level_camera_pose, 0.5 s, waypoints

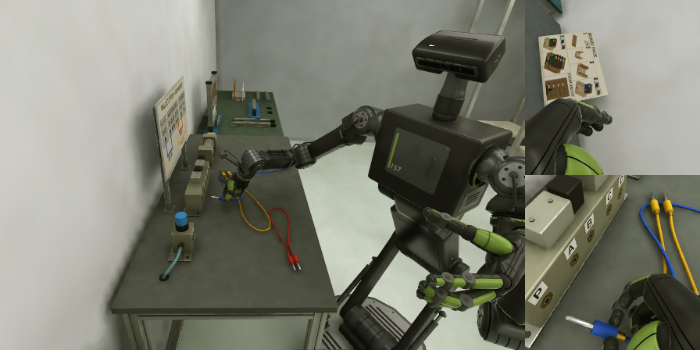R -118 663 955, -40 84 -36, -13 34 93, 3, tips 18 34 106, 21 58 107, 6 45 62, -10 43 56, -22 42 51. L 247 279 313, -94 -13 32, 34 -25 91, 96, tips 15 12 123, 21 -106 124, 4 -106 125, -13 -107 122, -28 -104 102. Base. Camera 1540, 2 49 87, 100 -4 0
R471666489460584464487534593003t500500500i500500500m500500500r500500500l500500500 L562570328406487532534475591096t500500500i500500500m500500500r500500500l500500500 B500500500

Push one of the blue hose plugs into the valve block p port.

R469666489459584464487534593000t503514493i501486490l501500500
